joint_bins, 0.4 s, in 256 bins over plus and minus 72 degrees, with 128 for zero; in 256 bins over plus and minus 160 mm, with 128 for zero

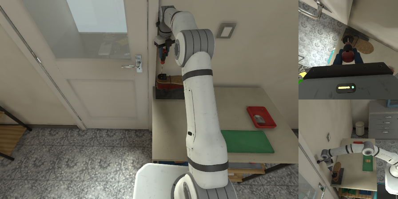R joints -11 48 54 -1 76 -23, 748 129 341, 4 0 -100, 56 -83 2, 31. Torso joints 594. Base. Head 5 50. Camera -1 156 820, 64 5 -77, 8 -100 0

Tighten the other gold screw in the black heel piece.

128 128 127 128 129 173 51 128 128 128 128 128 128
